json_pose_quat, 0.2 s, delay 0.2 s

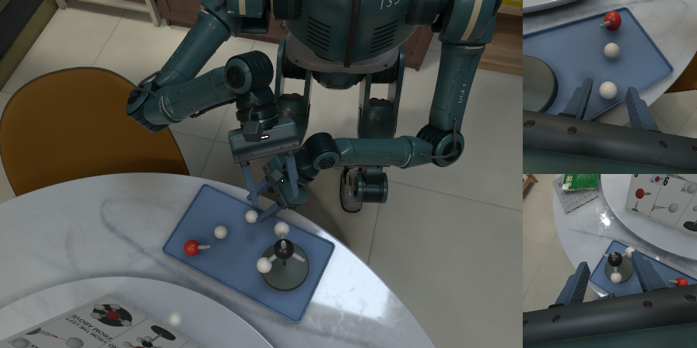R 482 -119 291, 66 24 -71, 34 -94 0, 60. L 418 -172 63, 37 -64 -68, -87 -50 -1, 48. Base. Camera 787 -62 967, -45 -11 -89, -12 99 -6
{"right": {"position": [0.482, -0.119, 0.291], "rotation": [0.065, -0.911, -0.161, -0.375], "gripper": 0.060}, "left": {"position": [0.418, -0.172, 0.063], "rotation": [0.199, 0.792, -0.460, 0.350], "gripper": 0.048}, "base": [0.000, 0.000, 0.000]}

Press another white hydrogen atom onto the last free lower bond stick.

{"right": {"rotation": [0.066, -0.911, -0.161, -0.374]}, "left": {"position": [0.423, -0.185, 0.030], "gripper": 0.040}}
